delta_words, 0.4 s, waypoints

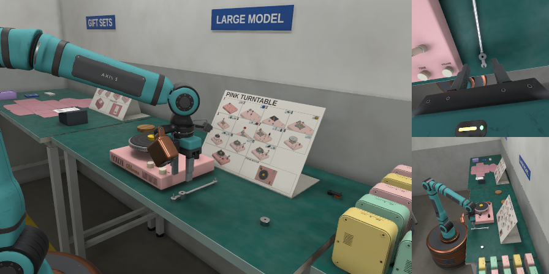R -59 382 834, -1 100 1, 73 1 -68, 50. Base. Camera 460, 1 30 95, 100 -3 0

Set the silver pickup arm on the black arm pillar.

R right 2 down 63 near 5 cw 4 B500500500
